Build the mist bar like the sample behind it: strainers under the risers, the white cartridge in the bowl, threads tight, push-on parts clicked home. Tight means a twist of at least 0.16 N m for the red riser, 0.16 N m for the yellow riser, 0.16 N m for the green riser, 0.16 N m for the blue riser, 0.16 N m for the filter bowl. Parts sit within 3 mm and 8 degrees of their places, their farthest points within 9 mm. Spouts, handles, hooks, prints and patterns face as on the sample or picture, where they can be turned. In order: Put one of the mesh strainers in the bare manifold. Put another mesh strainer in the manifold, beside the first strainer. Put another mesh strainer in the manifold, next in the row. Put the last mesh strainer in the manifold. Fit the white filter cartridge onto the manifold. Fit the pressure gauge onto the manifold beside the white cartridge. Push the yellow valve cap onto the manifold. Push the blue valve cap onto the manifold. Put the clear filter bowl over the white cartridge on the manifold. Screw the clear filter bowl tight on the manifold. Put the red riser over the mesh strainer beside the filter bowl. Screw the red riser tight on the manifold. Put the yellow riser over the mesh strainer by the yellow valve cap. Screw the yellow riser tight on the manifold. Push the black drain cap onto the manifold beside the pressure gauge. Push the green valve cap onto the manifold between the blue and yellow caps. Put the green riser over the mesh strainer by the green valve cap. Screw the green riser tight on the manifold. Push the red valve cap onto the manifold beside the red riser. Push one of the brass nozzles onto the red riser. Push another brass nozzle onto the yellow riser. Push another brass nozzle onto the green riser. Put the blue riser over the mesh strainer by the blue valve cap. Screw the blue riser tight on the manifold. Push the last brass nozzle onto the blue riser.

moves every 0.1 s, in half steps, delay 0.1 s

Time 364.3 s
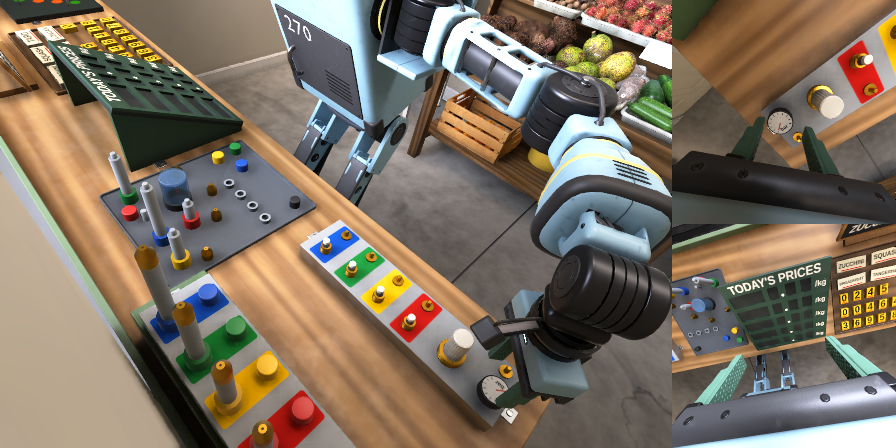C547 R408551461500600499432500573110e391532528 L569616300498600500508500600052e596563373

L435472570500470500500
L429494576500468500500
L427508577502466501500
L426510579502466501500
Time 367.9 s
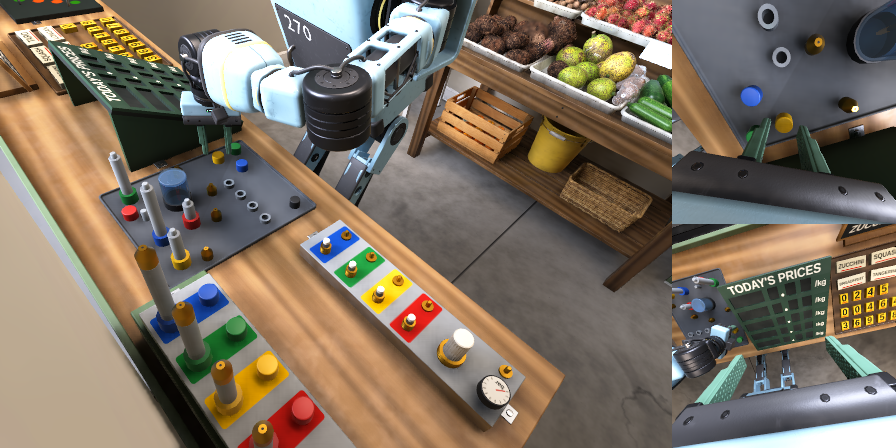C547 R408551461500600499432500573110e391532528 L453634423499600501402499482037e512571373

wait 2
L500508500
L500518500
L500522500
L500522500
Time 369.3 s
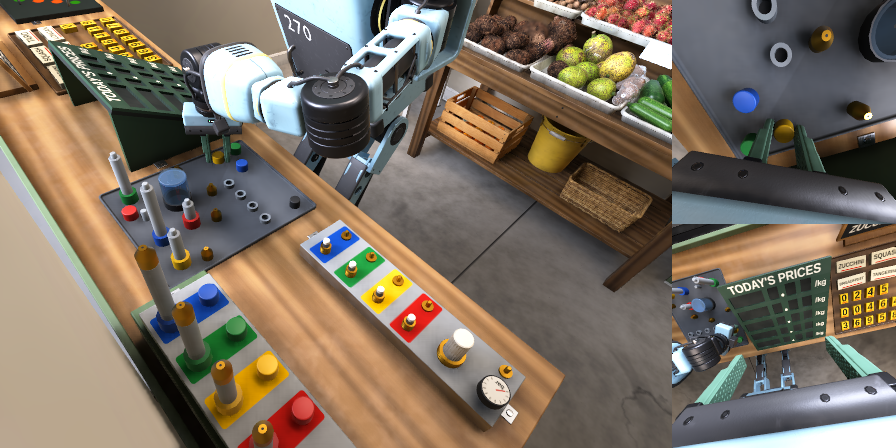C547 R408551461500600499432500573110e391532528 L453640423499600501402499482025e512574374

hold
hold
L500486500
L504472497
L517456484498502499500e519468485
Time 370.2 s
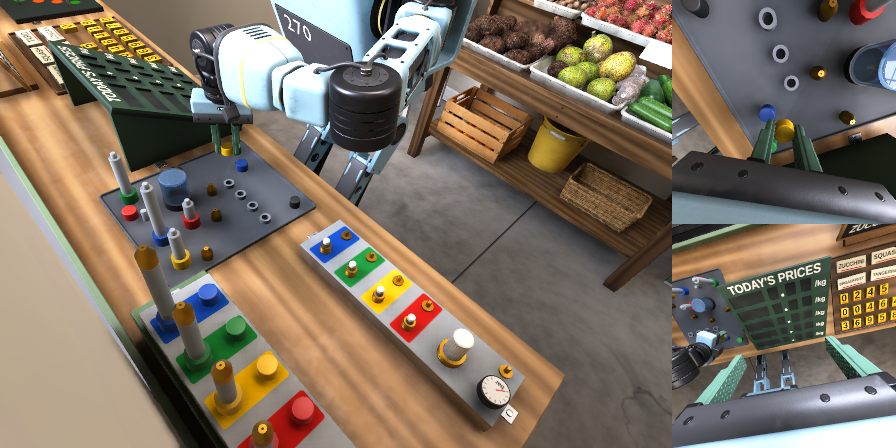C547 R408551461500600499432500573110e390532528 L462628415499600500401499486025e521567369

L579486433501510498500
L579490433498512499500
L579494433498512499500e611488485
L579496433500512500500e610488496
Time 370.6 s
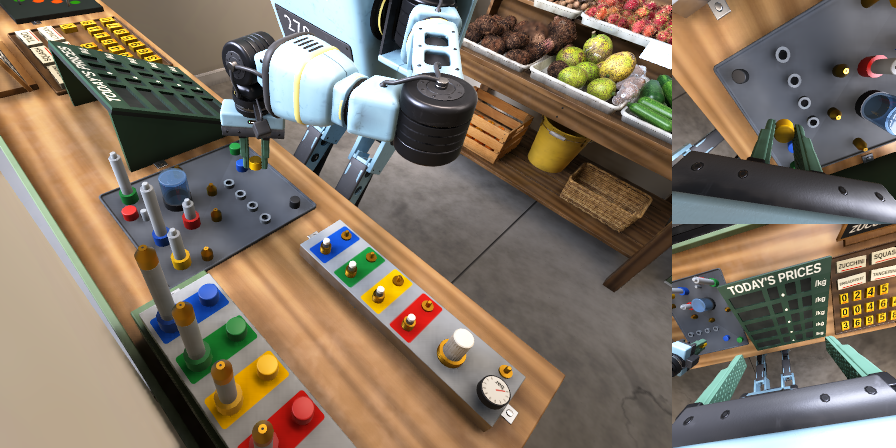C547 R408551461500600499432500573110e390532528 L481625399499600500400499495025e549564362

L579496433501510498500
L580494431501510498500
L582496432500512500500
L579496433498512499500
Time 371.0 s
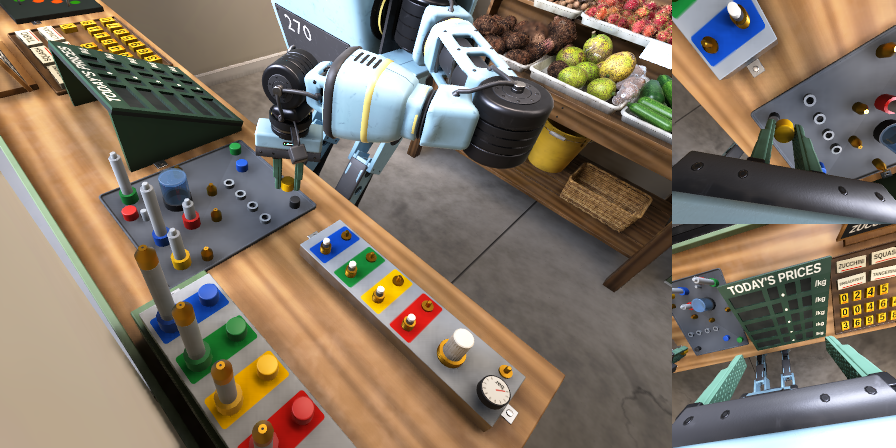C547 R408551461500600499432500573110e391532528 L496624386499600501400499503025e567564363

L579496433498510499500
L580496431501510498500
L580498431501512498500
L579498433498512499500
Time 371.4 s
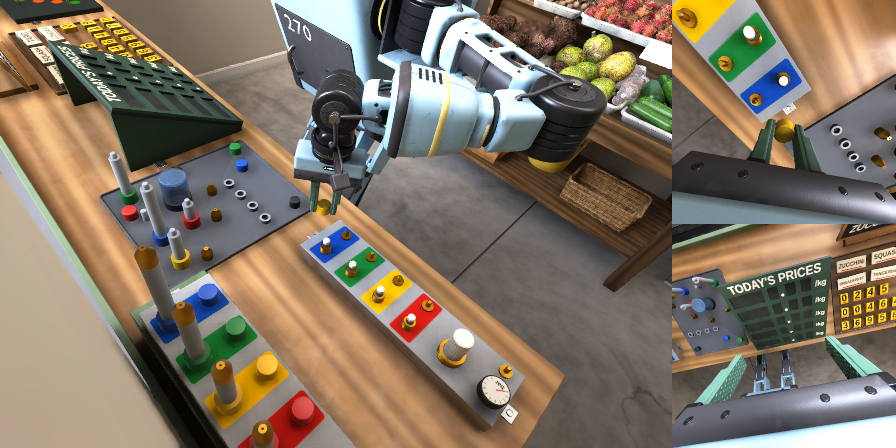C547 R408551461500600499432500573110e390532528 L514623372499600501401499511025e589564370

L579498433498510499500
L579500433500510500500
L580502431500512500500
L578506432500512500500
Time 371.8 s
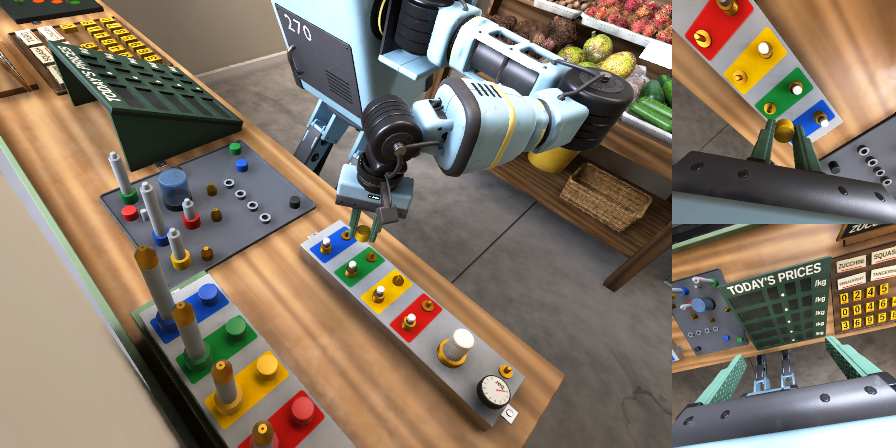C547 R408551461500600499432500573110e390532528 L533623355499600501402499520025e606564381

L573508436498510499500
L556512452498508499500e521504520
L535516471498506499500e512506511
L515516488e504504502
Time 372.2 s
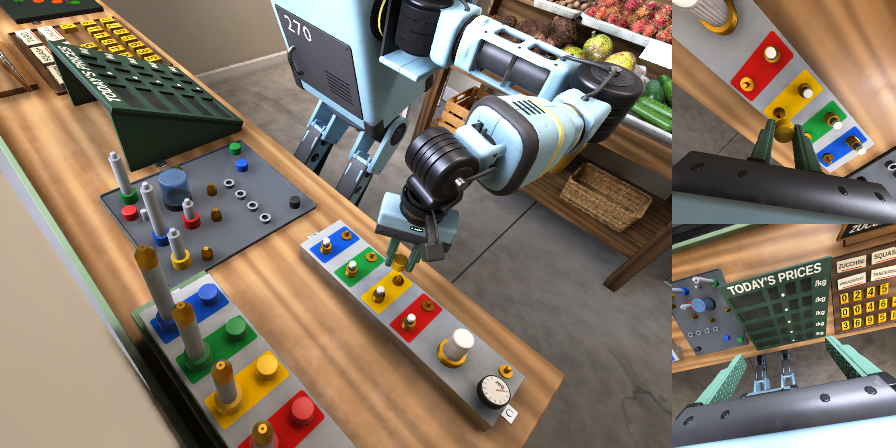C547 R408552461500600500432500573110e390533528 L546626345499600500403499526025e611564385

L503510495e500500500
L500508500e498500499
L500506500e498500499
Le500500500
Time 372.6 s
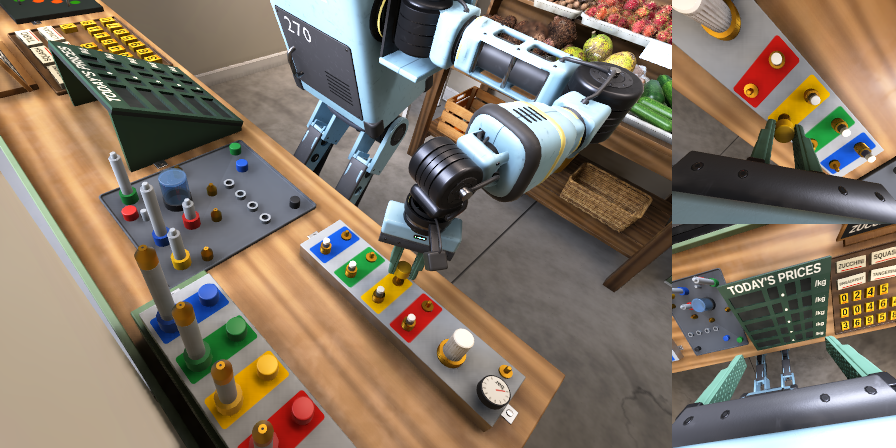C547 R408551461500600499432500573110e390532528 L546627344499600500404499526025e611564385

L500502500
hold
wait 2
L500502500
L498506499
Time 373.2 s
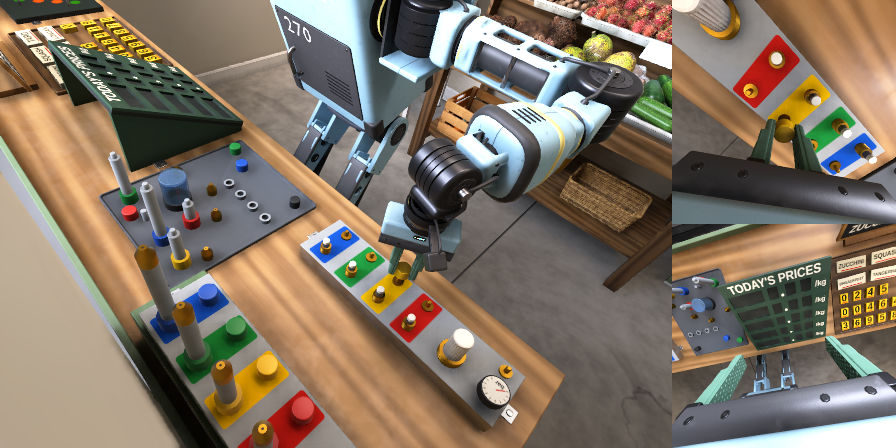C547 R408551461500600499432500573110e390532528 L546628344499600500403499526025e611564385

L498508499
L500508500
L500510500
L499512502
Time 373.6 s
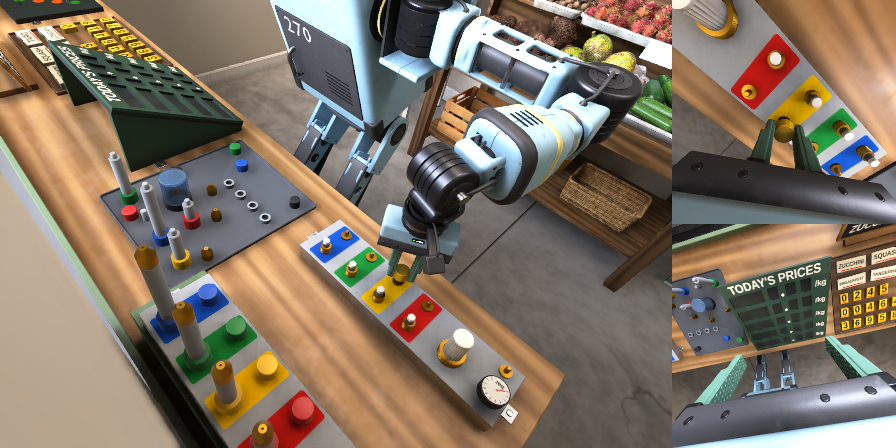C547 R408551461500600499432500573110e390532528 L546630344499600500403499526025e611564385

L499514502
L500516500
L500518500
L500518500
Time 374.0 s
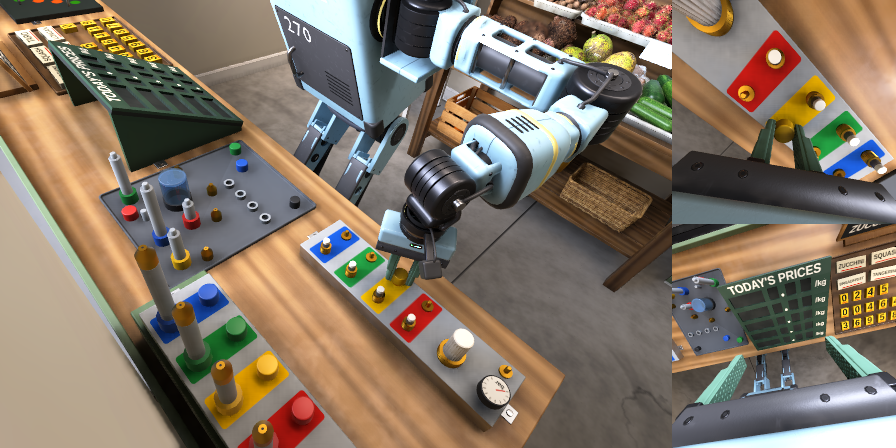C547 R408551461500600499432500573110e390532528 L546632344499600500403499526025e611564384

L500520500
L500522500
hold
hold
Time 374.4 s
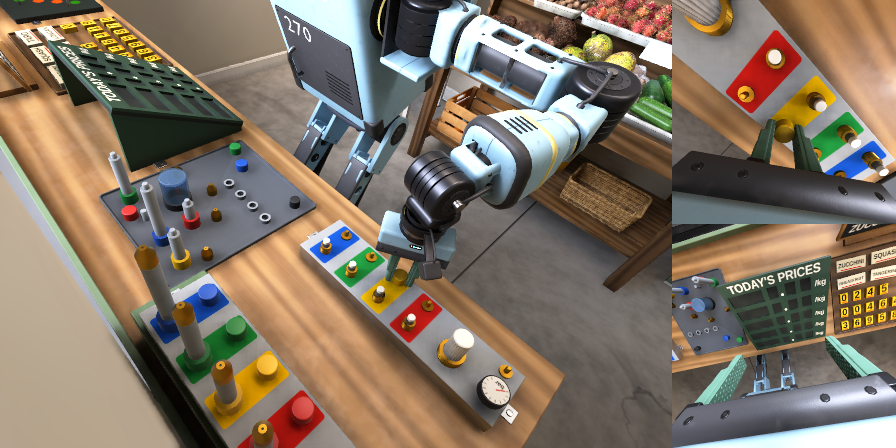C547 R408551462500600499432500573110e390532528 L546633344499600499403499526025e611564384

L499514502
L499508502
L499502502
L499498502
L499496502
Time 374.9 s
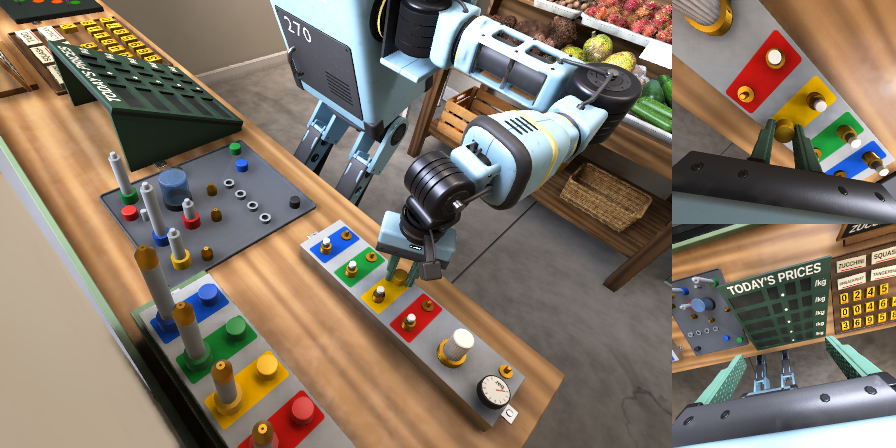C547 R408551461500600499432500573110e390532528 L546633344499600499403499526025e611564384

hold
hold
L500500500500500500500
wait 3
L500500500500500500511
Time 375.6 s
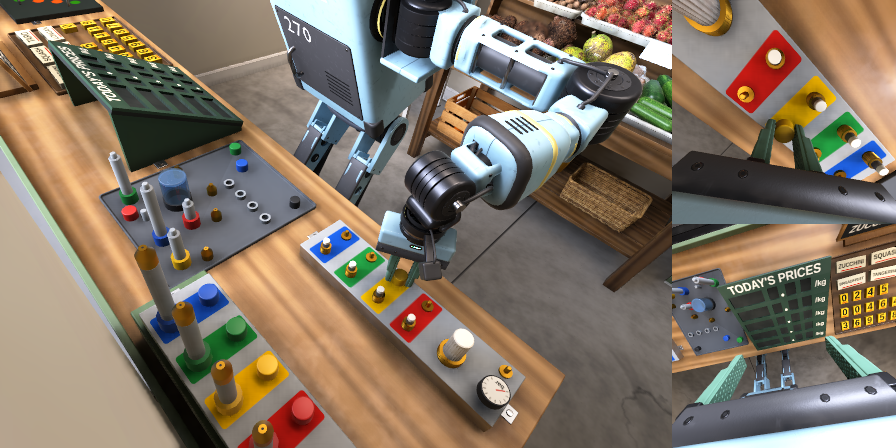C547 R408551461500600499432500573110e390532528 L546633344499600499404499526025e611564385

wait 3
L500500500
hold
hold
L499486502
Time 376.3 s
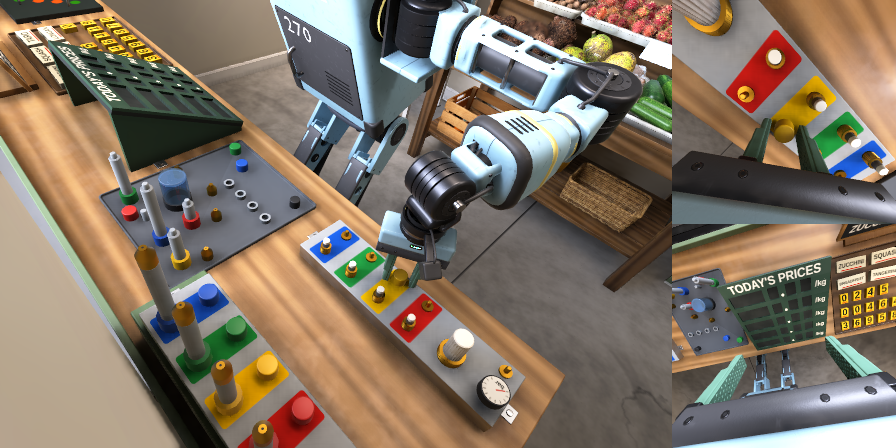C547 R408551461500600499432500573110e390532528 L546633344499600499404499526036e611564385

L496470503
L490454511
L477450522503502499506
L453464543503504499500
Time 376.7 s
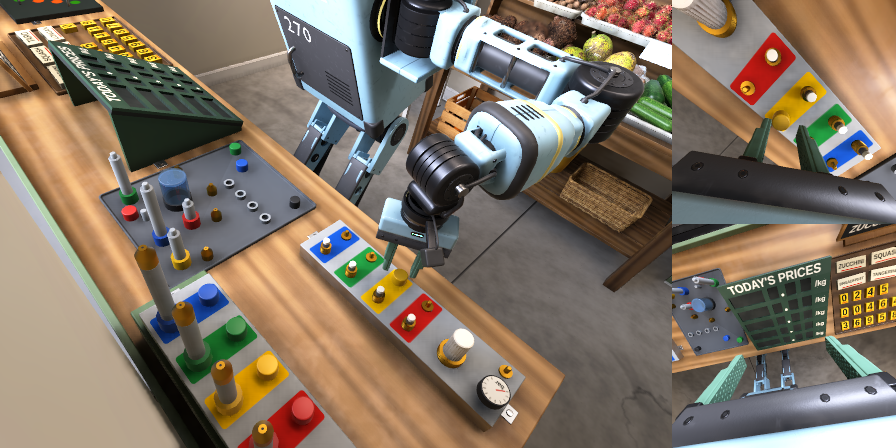C547 R408551461500600499432500573110e390532528 L544625346499600499404499526036e611564385

L433484560500506500500
L424500569500508500500
L425506572500508500500
L424508573500506500500
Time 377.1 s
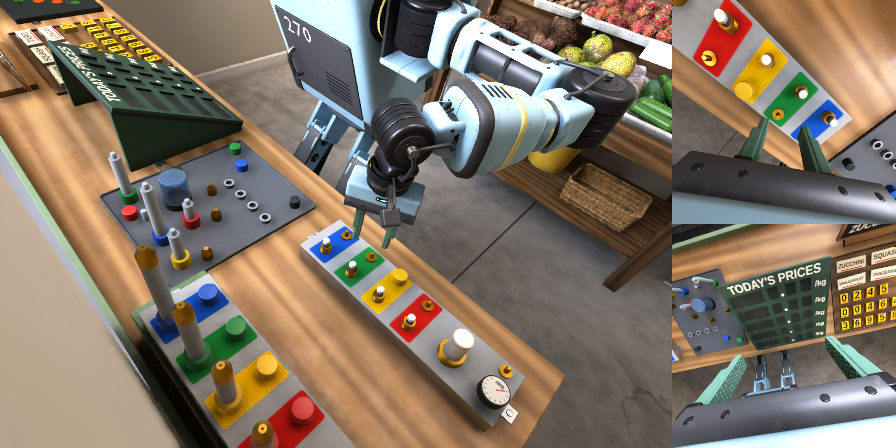C547 R408551461500600499432500573110e390532528 L530622359499600500405499531042e606564380

L422506573500506500500
L423506571502508501500e427506458
L423508571502508501500
L423506571500506500500
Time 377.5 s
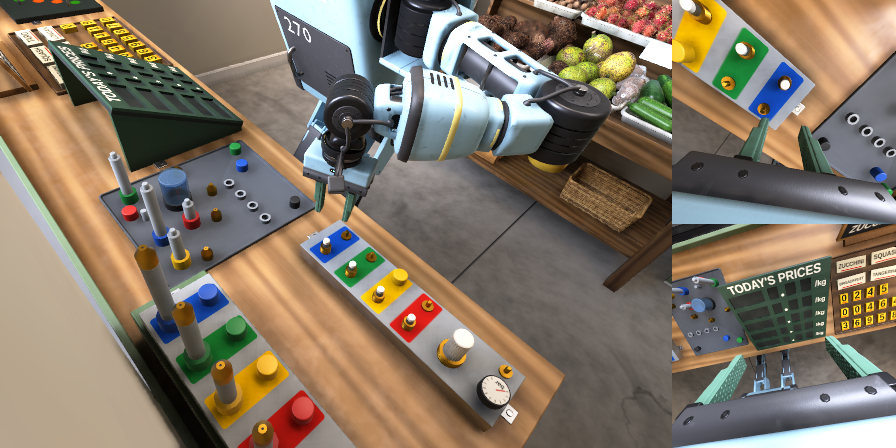C547 R408552461500600500432500573110e390532527 L512624376500600500407500537042e589566369

L424506573500506500500
L423508571502508501500
L423508571502508501500e395510477
L423508571500506500500e389506484
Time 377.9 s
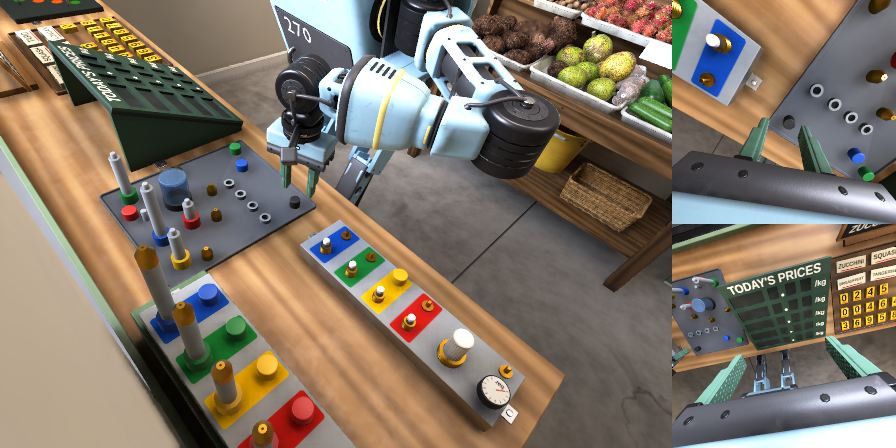C547 R408551461500600499432500573110e390532528 L495626392500600500409500541042e567569363

L425510572499506502500e386510493
L425512572499508502500e387514501
L426512570502508501500e386514511
L424516569502506501500e390514518
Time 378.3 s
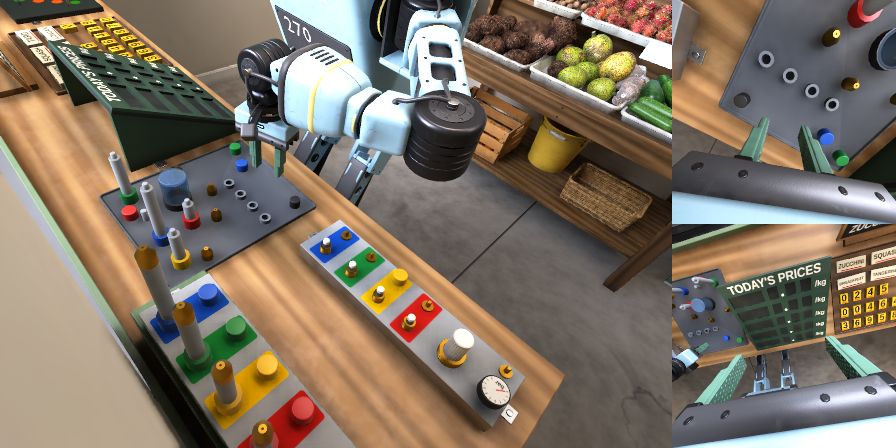C547 R408551461500600500432500573110e390532528 L479628407500600500411500546042e542571363

L430520565500506500500
L449522548500506500500
L469520529
L486518513
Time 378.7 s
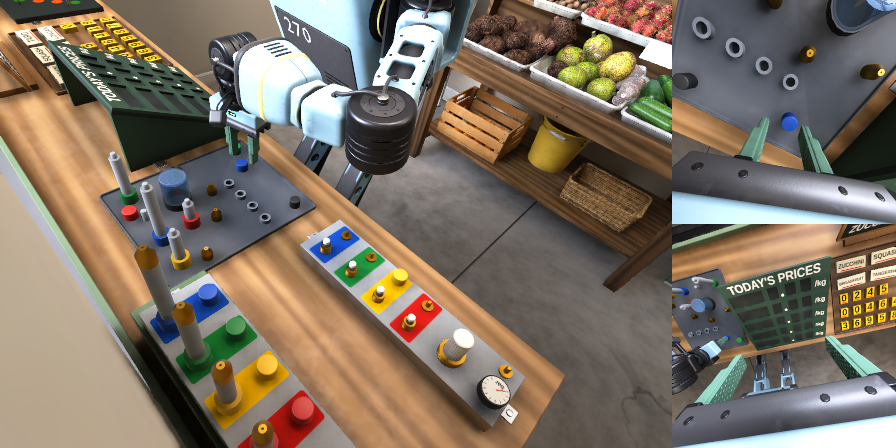C547 R408551461500600499432500573110e390532528 L468632417500600500413500549042e527574366

L495512504
L500508500
L501506498
hold
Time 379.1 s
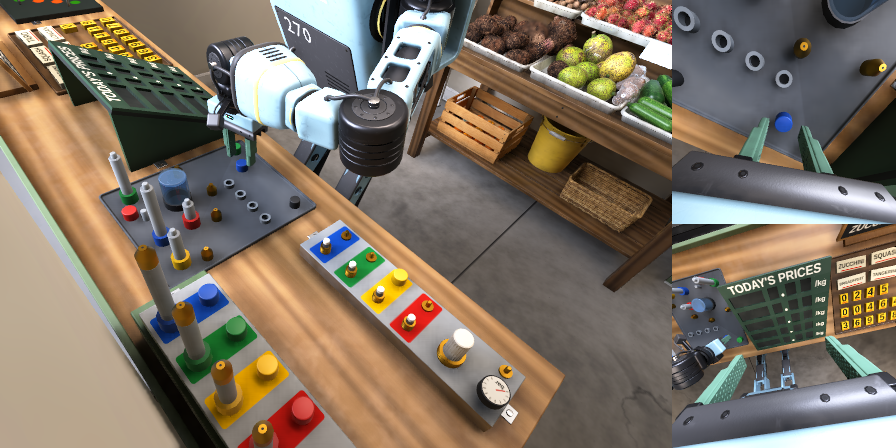C547 R408551461500600499432500573110e390532528 L467634418500600500413500549042e525576367

L500502500
hold
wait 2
L500516500
L500532500
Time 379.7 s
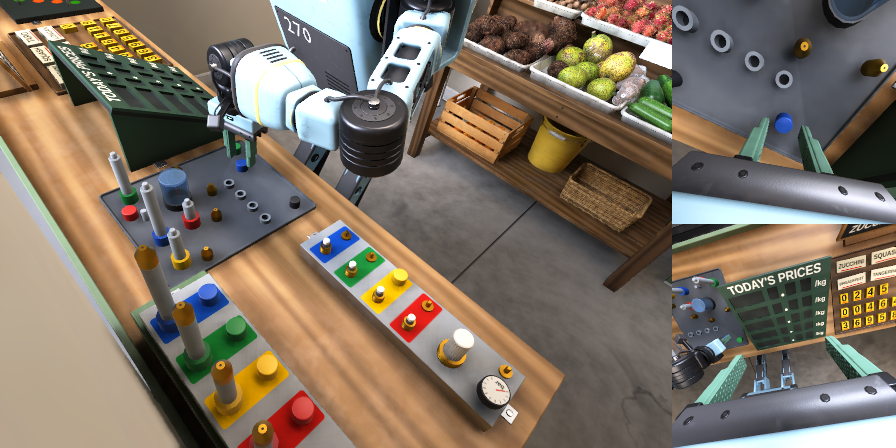C547 R408551461500600499432500573110e390532528 L467635418500600500413500549042e525576367

L503528499
L501514498
hold
hold
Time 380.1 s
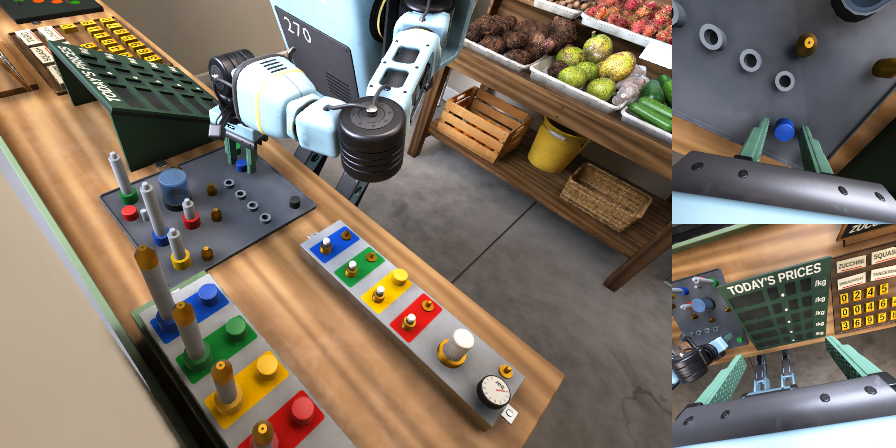C547 R408551461500600499432500573110e390532528 L467640418500600500413500549042e525579368

L500502500500500500474
hold
L500500500
hold
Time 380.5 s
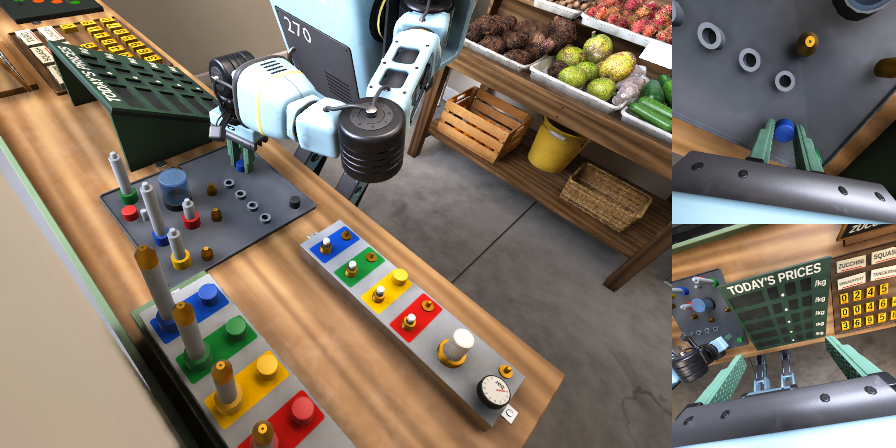C547 R408551461500600499432500573110e390532528 L467640418500600500413500549025e525580368

hold
hold
L501492498
L507484495
L524480479
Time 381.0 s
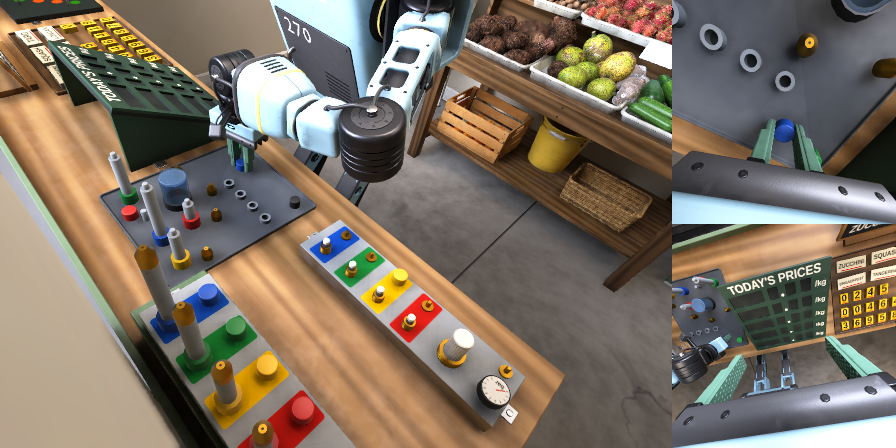C547 R408551461500600499432500573110e390532528 L468638417500600500413500549025e526579367

L542480463
L558478449e580474476
L569478439
L574478435
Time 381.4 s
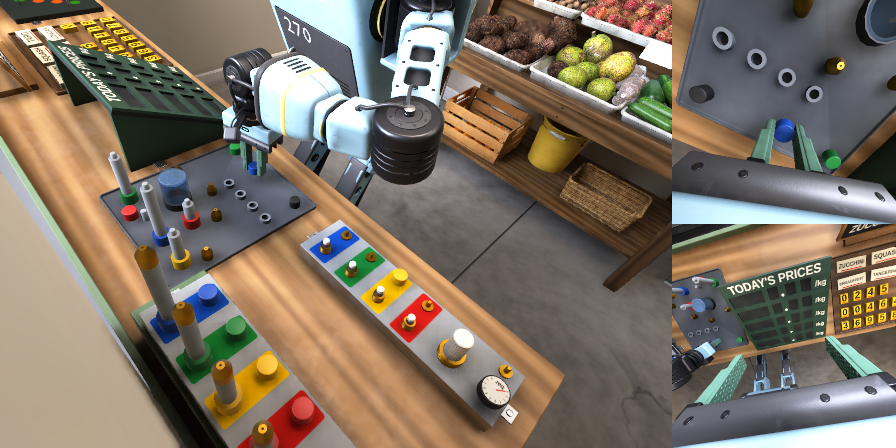C547 R408551461500600499432500573110e390532528 L477634409500600500413499549025e537576364

L574480435
L574482435
L576484435
L575484433
